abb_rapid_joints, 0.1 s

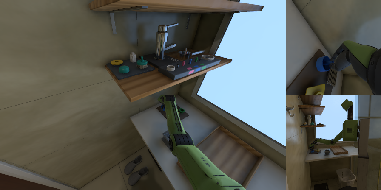R joints 44 0 55 -54 -44, 747 -184 77, 27 -42 -87, 84 55 0, 0, tips 14 35 124, 19 55 125, 6 44 69, -10 40 61. Torso joints 734. Base. Camera 136 0 680, 78 1 -63, 1 -100 0
MoveAbsJ [44.4,0.1,55.3,-53.5,-43.6], vmax, fine, tool0;
g_MoveTo 0.0;
Set_thumb [14.1,34.6,124.0];
Set_index [18.6,55.3,125.4];
Set_middle [6.3,43.6,69.3];
Set_ring [-10.2,40.3,61.5];
Set_torso [734.1];
Set_base [0.0,0.0,0.0];

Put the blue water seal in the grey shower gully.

MoveAbsJ [41.4,0.2,64.6,-59.7,-43.6], vmax, fine, tool0;
Set_thumb [16.9,52.0,118.3];
Set_index [19.7,39.0,118.1];
Set_middle [6.3,43.5,67.4];
Set_ring [-10.2,40.2,59.4];
Set_base [-0.1,0.0,0.0];
